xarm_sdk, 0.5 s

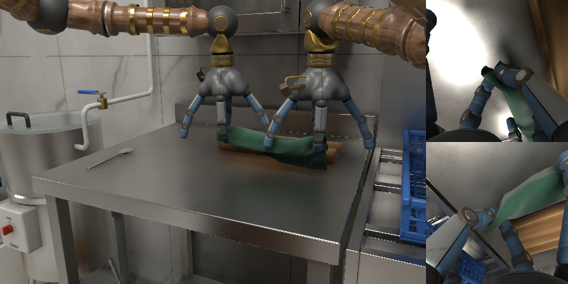R 729 -243 82, 6 0 -100, 96 29 5, 0, tips 0 -9 180, 115 0 177, 0 10 180, -115 0 177. L 727 -2 81, 6 0 -100, 96 29 5, 0, tips 0 6 180, 116 0 177, 0 -13 180, -116 0 177. Camera -116 -412 321, 85 45 -27, 46 -89 -3
right.set_servo_cartesian([728.8, -242.8, 81.9, 176.9, 0.7, 106.9])
right.set_gripper_position(0)
right.move_thumb(0.0, -9.0, 180.2)
right.move_index(115.4, -0.2, 177.1)
right.move_middle(0.2, 10.1, 179.7)
right.move_ring(-115.4, 0.0, 176.9)
left.set_servo_cartesian([726.8, -2.4, 81.3, 176.9, 0.8, 106.9])
left.set_gripper_position(0)
left.move_thumb(0.0, 6.2, 179.6)
left.move_index(115.7, 0.1, 176.8)
left.move_middle(-0.3, -13.3, 180.1)
left.move_ring(-115.9, 0.0, 177.0)

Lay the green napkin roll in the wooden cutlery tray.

right.set_servo_cartesian([818.0, -222.4, 82.2, 169.5, 3.3, 108.5])
right.move_thumb(0.0, 16.2, 163.0)
right.move_index(116.3, 0.0, 176.7)
right.move_middle(0.2, -24.6, 154.3)
right.move_ring(-115.6, 0.0, 176.8)
left.set_servo_cartesian([810.6, 21.2, 80.8, 169.3, 3.0, 108.3])
left.move_thumb(0.0, -18.3, 163.2)
left.move_index(116.0, 0.1, 176.7)
left.move_middle(0.0, 21.9, 154.6)
left.move_ring(-115.7, 0.0, 177.2)
